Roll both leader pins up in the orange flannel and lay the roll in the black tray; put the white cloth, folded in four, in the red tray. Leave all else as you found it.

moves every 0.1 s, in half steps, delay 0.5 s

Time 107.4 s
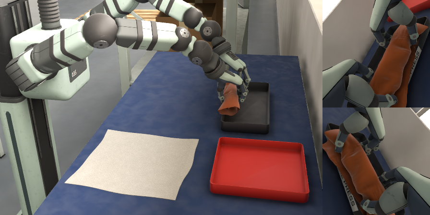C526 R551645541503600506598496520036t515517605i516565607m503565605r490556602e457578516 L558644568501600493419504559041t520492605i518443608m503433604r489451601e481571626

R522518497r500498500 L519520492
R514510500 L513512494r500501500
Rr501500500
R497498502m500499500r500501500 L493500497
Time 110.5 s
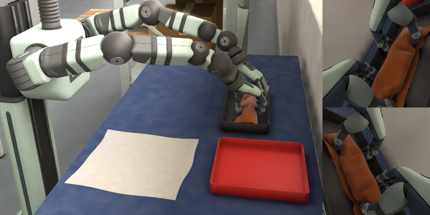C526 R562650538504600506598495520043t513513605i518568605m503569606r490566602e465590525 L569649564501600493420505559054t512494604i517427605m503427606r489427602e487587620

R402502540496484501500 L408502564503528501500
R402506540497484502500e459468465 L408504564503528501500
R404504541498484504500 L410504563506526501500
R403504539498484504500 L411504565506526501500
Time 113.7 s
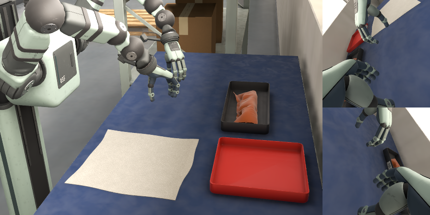C526 R495641547500600500586500550054t512506605i518573605m503572606r490573602e429561493 L505641589500600500466500594054t512494604i517427605m503427606r489427602e453551648

B485435500
B486436500
B486439500
B487443500
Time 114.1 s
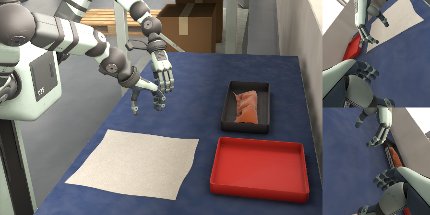C526 R481641519500600500586500550054t512506605i518573605m503572606r490573602e415560463 L491641561500600500466500594054t512494604i517427605m503427606r489427602e438551618

B488448500
B490454500
B491462500
B493470500
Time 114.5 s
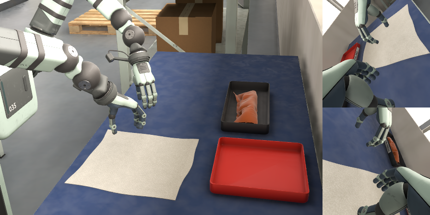C526 R470641496500600500586500550054t512506605i518573605m503572606r490573602e405561443 L480641538500600500465500594054t512494604i517427605m503427606r489427602e428551598

R499498506500500500500 B495479500
B497488500
hold
hold
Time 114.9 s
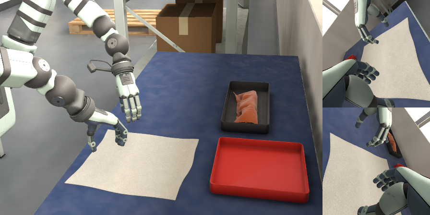C526 R459641476501600500586500550054t512506605i518573605m503572606r490573602e394561422 L470641518500600500465500594054t512494604i517427605m503427606r489427602e417551577

R499500503
hold
hold
R494518499500496500500i500499500m500499500r500499500 L501518494500496500500t500499500i500501500m500501500r500501500
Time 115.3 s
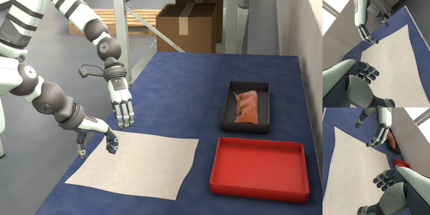C526 R455641469500600500586499550054t512506605i518573605m503572606r490573602e389561413 L466641510500600500465500594054t512494604i517427605m503427606r489427602e412551567

R493538500500494500500t500504500i500495500m500495500r500495500 L506538494500494500500t500495500i500505500m500505500r500505500
R494546502500494500500 L506546494500494500500t500496500i500502500m500501499
R496544501500496500500t500504500 L504542495500494500500t501489499i500506500m500503499
R496538501i500498500 L501538497t500498500i500502500m500502500
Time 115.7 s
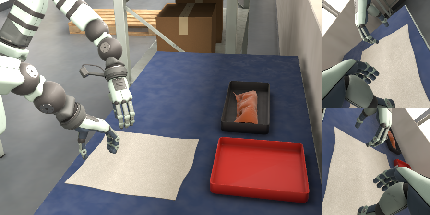C526 R456641469500600500586500550054t512506605i518573605m503572606r490573602e389561413 L466641511500600500465500594054t512494604i517427605m503427606r489427602e412551568

R496530501500498500500t501509499i500495499m500497499 L499530498t500495500i500504500m500503500
R496518501t500501500i500499500m500500499 L497516499t500503500i501500500
Ri500501500m500501500 Lt500502500i500499500
L498500501i500499500
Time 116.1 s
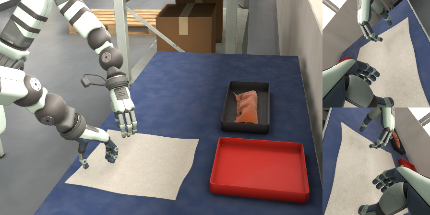C526 R455649469500600500584500554047t512509605i518569605m503568606r490569602e392563412 L467649510500600500462500592048t513490604i517430605m503430605r489431602e417553566

hold
hold
hold
R502498499
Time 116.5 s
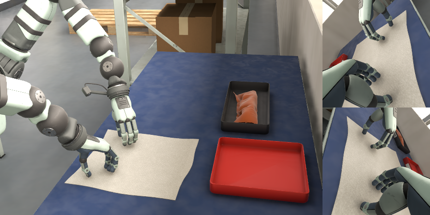C526 R455655469500600500584500555041t513513605i518566605m503567605r490568602e395567412 L468655509500600500461500592042t513488604i518433605m503432605r489432602e421556564

L499498498
hold
hold
hold
R500500500 L498500501
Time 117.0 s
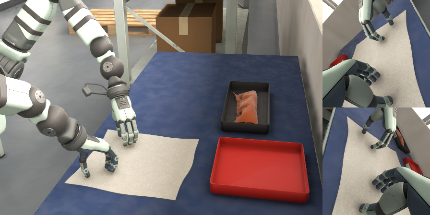C526 R455655469500600500584500555044t513511605i518567605m503568605r490568602e395567412 L468655510500600500461500592043t513488604i518433605m503432605r489432602e421556564

R500504500 L498504501
R497506499 L498506501
R497506499 L500506500
R497508499 L497506499
L497508499
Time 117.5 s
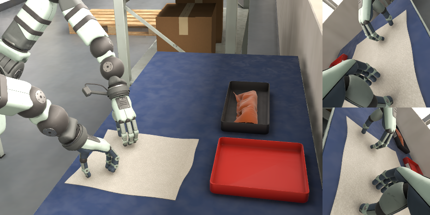C526 R455655469500600500584500555044t513511605i518567605m503568605r490568602e396567412 L468655509500600500461500592043t513488604i518433605m503432605r489432602e421557564

hold
hold
R493508500 L492508503m500499501
R482508502 L480506506t500500501i501499500
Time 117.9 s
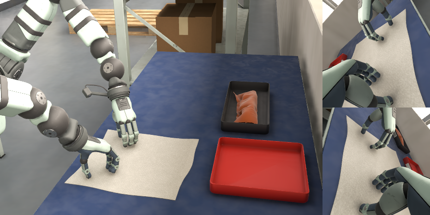C526 R455656469500600500584500555044t512511605i518567605m503568605r490568602e396567412 L468656509500600500461500592043t513489604i517433605m503433605r489432602e422557564

R472506505t501500500 L468506510i501499500
R466506506t503498500 L461506510t502502501
R464506507t504496500m501498500 L458508509
R466506506t505495500m501497500 L459506511t505505500m501502500
R467506508 L460506513t506505500m501503500
